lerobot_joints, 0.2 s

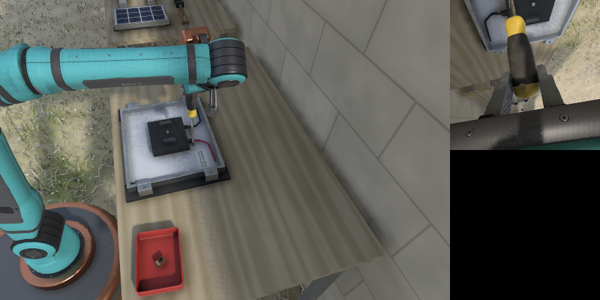R joints 28 4 87 38 108 -102, 619 -147 233, -1 68 -74, -98 12 13, 33. Camera 293 -721 734, 41 52 -75, 80 -60 3
{"j1.pos": 28.0, "j2.pos": 3.7, "j3.pos": 87.2, "j4.pos": 38.5, "j5.pos": 108.5, "j6.pos": -102.1, "grip.pos": 30}

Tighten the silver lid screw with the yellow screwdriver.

{"j1.pos": 27.1, "j2.pos": -0.4, "j3.pos": 95.3, "j4.pos": 50.7, "j5.pos": 106.4, "j6.pos": -107.5, "grip.pos": 21}
